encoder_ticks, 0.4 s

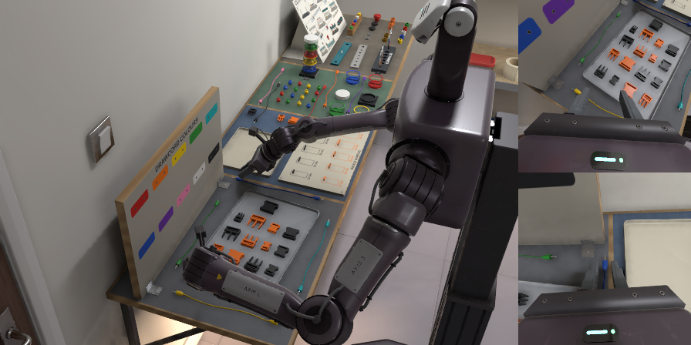R joints 16 36 -28 75 -19 -31 50, 628 -298 29, 67 5 -74, 7 -100 0, 24. L joints 24 47 -28 85 -64 -6 30, 533 206 111, 28 -58 -76, -90 -44 0, 56. Torso joints 842. Base. Camera 47 1151 1276, 27 -73 -63, -94 -34 0
2230,2452,1728,2902,1828,1701,2616,24,2316,2579,1725,3017,1325,1985,2394,56,842,0,0,2048

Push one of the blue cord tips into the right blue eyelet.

2258,2426,1707,2813,1843,1770,2571,0,2315,2580,1726,3019,1325,1985,2394,56,842,0,0,2048
